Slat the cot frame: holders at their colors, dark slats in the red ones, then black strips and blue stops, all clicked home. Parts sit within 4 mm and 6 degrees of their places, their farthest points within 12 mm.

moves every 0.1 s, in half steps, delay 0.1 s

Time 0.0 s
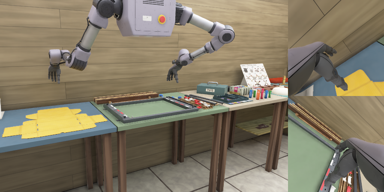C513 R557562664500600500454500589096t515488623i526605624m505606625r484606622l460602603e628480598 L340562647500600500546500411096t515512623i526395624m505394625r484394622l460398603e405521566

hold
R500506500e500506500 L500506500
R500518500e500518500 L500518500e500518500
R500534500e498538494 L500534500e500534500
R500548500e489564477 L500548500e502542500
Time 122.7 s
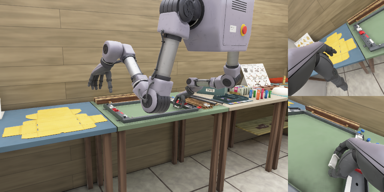C513 R566610649471594481444499583052t515513624i524581626m505581625r489540566l473537560e630545568 L451551518500600500568500426096t515512623i526395624m505394625r484394622l460398603e513551454

hold
Rt500503500i500497500m500497500
Rt500505500i500495500m500495500
Ri500495500
Rt500504500i499495500m500495500
Rt500499500i499494500m500495500
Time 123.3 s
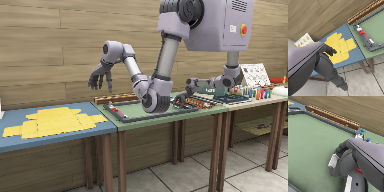C513 R566610649471594481444499583045t515517624i523577626m505577625r489540566l473537560e630545568 L451551518500600500568500426096t515512623i526395624m505394625r484394622l460398603e513551454

Rt500506499i500497499m500498499
Rt502522496i499491498m500492498r500501498l500500498
Rt503536490i499485496m500487495r500500497
R500494500t504538488i499482495m500484494r500500497l500500497
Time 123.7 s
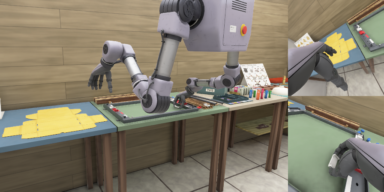C513 R566610649471594481444499583042t515518624i523574625m505574625r489540565l473537559e630545568 L451551518500600500568500426096t515512623i526395624m505394625r484394622l460398603e513551454

R498484500502500498500t504538487i498480495m500481494r500500497
R494480496505500490500r500500497l500500498
R489482489511502481500r500500497l500500498
R483486485515504473500r500501497l500500498
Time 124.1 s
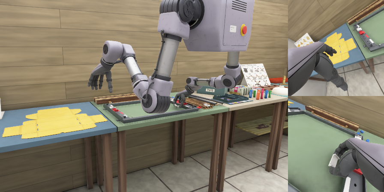C513 R566608648473595483444500583040t514519624i523574625m505574625r489540561l473537556e630545567 L451551518500600500568500426096t515512623i526395624m505394625r484394622l460398603e513551454

R481492485518506471500
R481494487518506471500r500501498l500501498
R481498487518506469500
R481500485518506469500r500501498l500501498
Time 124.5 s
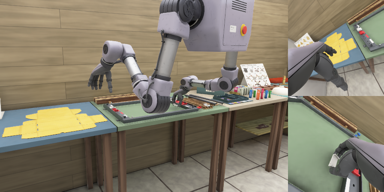C513 R563606646492600495447500585040t514519624i523574625m505574625r488541558l473538554e621549559 L451551518500600500568500426096t515512623i526395624m505394625r484394622l460398603e513551454

R481502485518506469500
R481502485518504471500
R481504487518504469500t505537487r500501499l500501499
R485510489515504473500
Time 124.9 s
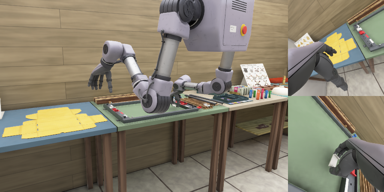C513 R560606643514599507451501587040t514519624i523574625m505574625r488542556l473539552e609552551 L451551518500600500568500426096t515512623i526395624m505394625r484394622l460398603e513551454

R489518489513504479500
R492520494509502486500
R496514498
R498508500
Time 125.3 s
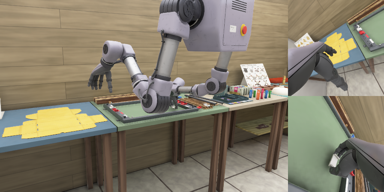C513 R558609641530594515453500589040t514519624i523574625m505574625r488543555l472539551e601551547 L451551518500600500568500426096t515512623i526395624m505394625r484394622l460398603e513551454

hold
hold
hold
Rt503520495i499490498m500490497
Rt499500500i500499500m500499500
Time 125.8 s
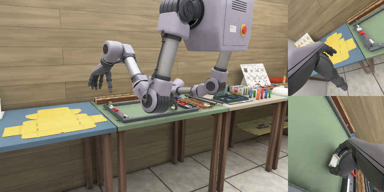C513 R558610641530594516453500588040t514519624i523574625m505574625r488543555l472539551e600551547 L451551518500600500568500426096t515512623i526395624m505394625r484394622l460398603e513551454

Rt500499500i500501500m500501500
hold
Rt500501500i500501500m500501500
Rt501500500i500501500m500501500
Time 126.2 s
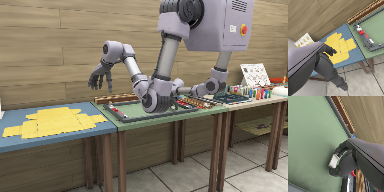C513 R558610641530594516453500588044t514516624i523576625m505576625r488543555l472539551e600551547 L451551518500600500568500426096t515512623i526395624m505394625r484394622l460398603e513551454

Rt500496500i500505500m500505500r500500501
Rt501494500i501506500m500506500r500498505l500499504
Rt501496500m500504500r500499505l501498505
Rt501499500i500501500m500501500r500499505l500498505
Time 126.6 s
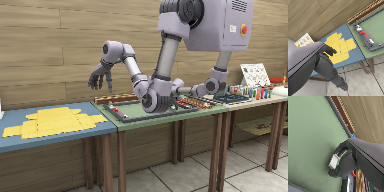C513 R558610641530594516453500588054t514512624i524581625m505581625r488542558l473539553e600551547 L451551518500600500568500426096t515512623i526395624m505394625r484394622l460398603e513551454

Rt500501500i500499500m500499500r500499505l500499504
Rr500499505l500500503
Rt500501500r500499504
Rl500500501
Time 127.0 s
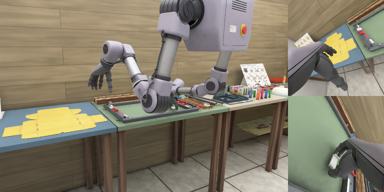C513 R558610641530594516453500588053t515513624i524581625m505581625r489541565l473537558e600551547 L451551518500600500568500426096t515512623i526395624m505394625r484394622l460398603e513551454

hold
R500494500
R500486500
R502476502496496504500
R506470504489490513500
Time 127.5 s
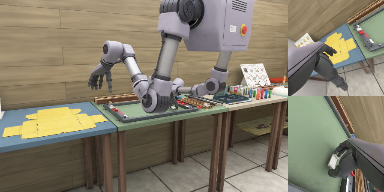C513 R558608641530594516453500588053t515513624i524581625m505581625r489540566l473537559e601551547 L451551518500600500568500426096t515512623i526395624m505394625r484394622l460398603e513551454

R510470507485486519500
R510476505483484521500
R508482504483482523500
R508486504483482523500
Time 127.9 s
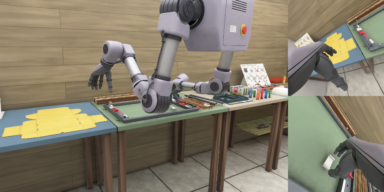C513 R559603642518598509445502584053t515513624i524581625m505581625r489540566l473537559e608552550 L451551518500600500568500426096t515512623i526395624m505394625r484394622l460398603e513551454

R508488504485484521500
R504492504487488515500
R502496502491494510500
hold
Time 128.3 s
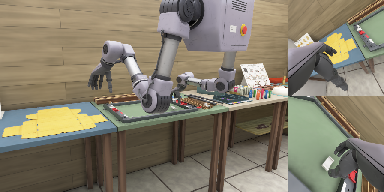C513 R559601642504600500436502577053t515513624i524581625m505581625r489540566l473537559e617550556 L451551518500600500568500426096t515512623i526395624m505394625r484394622l460398603e513551454

hold
hold
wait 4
R500508498
R500520498502500498500
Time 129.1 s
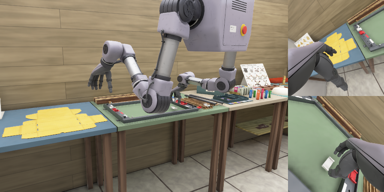C513 R559600643501600498435502576053t515513624i524581625m505581625r489540566l473537559e618550557 L451551518500600500568500426096t515512623i526395624m505394625r484394622l460398603e513551454

R500532498
R500538498
R500532500
R500522500
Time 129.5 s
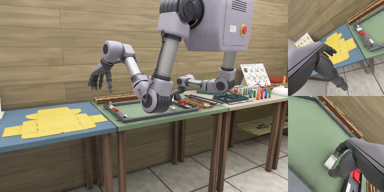C513 R559606642502600499435502576053t515513624i524581625m505581625r489540566l473537559e617550556 L451551518500600500568500426096t515512623i526395624m505394625r484394622l460398603e513551454

R500510500502502500500
hold
hold
hold
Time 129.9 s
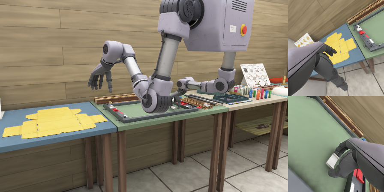C513 R559609642502600499436502577053t515513624i524581625m505581625r489540566l473537559e616551556 L451551518500600500568500426096t515512623i526395624m505394625r484394622l460398603e513551454

Rt500502500i500498500m500498500
Rt500505500i500495500m500495500
Rt500505500m500495500
Rt500504500i500495500m500495500
Rt500499500i500501500m500495500
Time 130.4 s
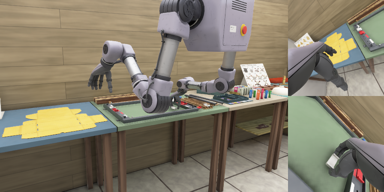C513 R559609642502600499436502577046t515516624i523577625m505577625r489540566l473537559e616551556 L451551518500600500568500426096t515512623i526395624m505394625r484394622l460398603e513551454

Ri500501500m500495500
Rt500501500i500499500m500499500
Rt501517497i499492499m500495498r500500498l500500499
Rt503532492i499485497m500489495r500500497l500500498
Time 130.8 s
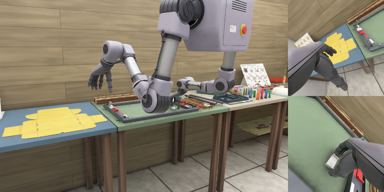C513 R559609642502600499436502577046t515514624i523578625m505573626r489540566l473537559e616551556 L451551518500600500568500426096t515512623i526395624m505394625r484394622l460398603e513551454

Rt504539488i498481496m500483494l500500497
R500498500m500482494r500500497
R500490500t504537488i498480495m500481493r500500497l500500498
R502476500l500500498
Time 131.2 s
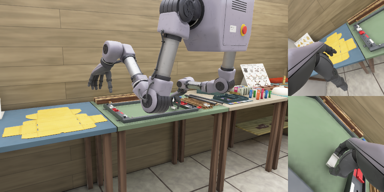C513 R559609642502600499436502577040t514519624i523576625m505573625r489540563l473537556e616551556 L451551518500600500568500426096t515512623i526395624m505394625r484394622l460398603e513551454

R516454505r500500497l500500498
R536440508498500500500
R565450515r500501497l500501498
R589472521
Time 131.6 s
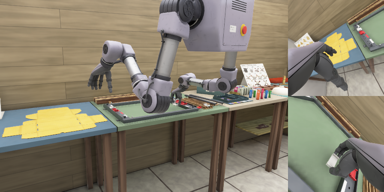C513 R563601643502600499436502577040t514519624i523575625m505573625r489540559l473537554e622550557 L451551518500600500568500426096t515512623i526395624m505394625r484394622l460398603e513551454

R603494521
R599506519r500501499l500501499
R577512516
R550514511
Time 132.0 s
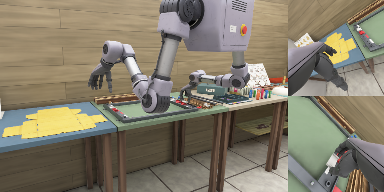C513 R583598647502600499436502577040t514519624i523575625m505573625r488541557l473538552e643543562 L451551518500600500568500426096t515512623i526395624m505394625r484394622l460398603e513551454

R522510505t505538487r500501499l500501499
hold
hold
R500500500
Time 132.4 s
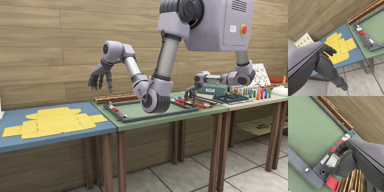C513 R589600648502600499436502577040t514519624i523575625m505573625r488543556l472540551e649540564 L451551518500600500568500426096t515512623i526395624m505394625r484394622l460398603e513551454

hold
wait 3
R498508500498506500500
R498516500498510500500
R498522500498512500500
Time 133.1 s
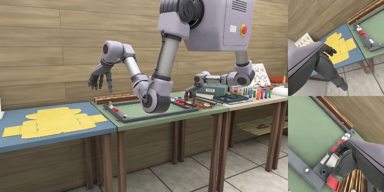C513 R589601648502600498438503578040t514519624i523575625m505573625r488543556l472540551e648541563 L451551518500600500568500426096t515512623i526395624m505394625r484394622l460398603e513551454

R500522502498510500500
R500518500500506500500
R500512500
hold
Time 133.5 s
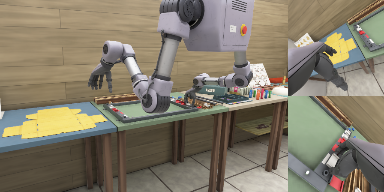C513 R589604649502600497443503582040t514519624i523575625m505573625r488543556l472540551e645542562 L451551518500600500568500426096t515512623i526395624m505394625r484394622l460398603e513551454

Rt506538487m500482494
hold
hold
R498510498496500496500
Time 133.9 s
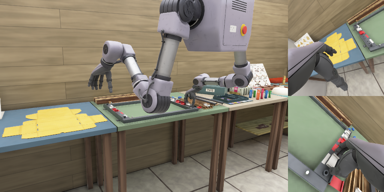C513 R589604649502600497443503582040t514518624i523575625m505572625r488543556l472540551e644543562 L451551518500600500568500426096t515512623i526395624m505394625r484394622l460398603e513551454

R498510498492500492500
R498512498489500489500
R498512498491500489500
R498512498492500494500
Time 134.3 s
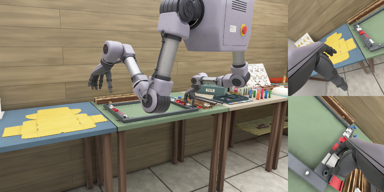C513 R589604649507599492443510582040t514518624i523574625m505572625r488543556l472540551e641543564 L451551518500600500568500426096t515512623i526395624m505394625r484394622l460398603e513551454

R500512496
R502512494496500498500
hold
R500512496t504530492i499486498m500487496
